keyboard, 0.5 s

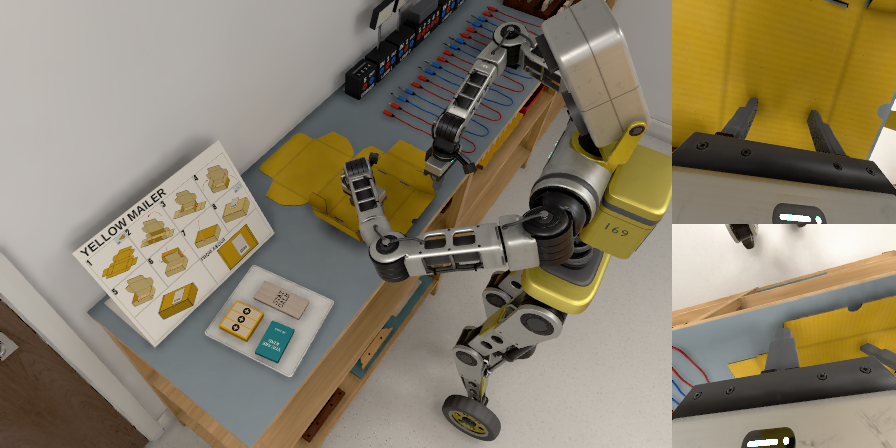R 278 1120 967, 0 100 -1, -60 -1 -80, 0. L 88 1167 928, 17 96 24, 80 0 -59, 70. Base. Camera 1184, 0 80 60, 100 0 0

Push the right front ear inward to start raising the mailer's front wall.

R> a25 r14 w16
